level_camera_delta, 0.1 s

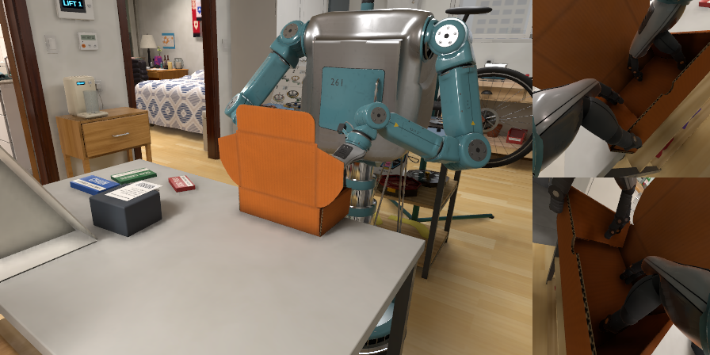R 27 399 908, -1 100 -2, 11 -2 -99, 87, tips 14 -6 124, 21 97 126, 4 96 125. L 165 362 871, -6 100 6, 73 0 68, 80, tips 15 -2 125, 21 -92 127, 5 -102 126. Base. Camera 415, 0 34 94, 100 -1 0

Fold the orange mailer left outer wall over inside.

R500509502500500500498t501503501i500499500m500501501 L501509502507500482496t500497500i500499500m499502501 B500500500
